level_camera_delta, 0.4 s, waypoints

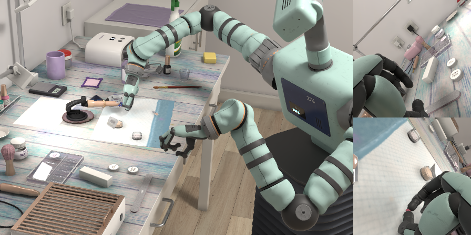R -124 846 1695, -13 99 1, -22 -2 -98, 0, tips 15 31 91, 15 47 92, 5 37 57. L 17 769 1285, -42 91 -4, 90 42 9, 12, tips 14 -22 90, 15 -57 91, 5 -36 63. Camera 855, 2 46 89, 100 -4 0

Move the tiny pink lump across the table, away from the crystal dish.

R500492500500500500501t500504498i501496498m500500500 L500500500500501500501t501500501i500500500m500500500
